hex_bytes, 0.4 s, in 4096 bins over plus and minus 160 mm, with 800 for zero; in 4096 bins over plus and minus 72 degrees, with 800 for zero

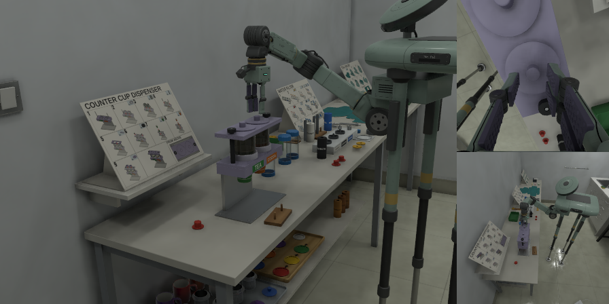R 87 329 1589, -2 100 0, -61 -1 79, 36. Base. Camera 682, -1 29 96, 100 4 0

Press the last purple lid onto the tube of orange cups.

8388024FA80B9928035D7800800800
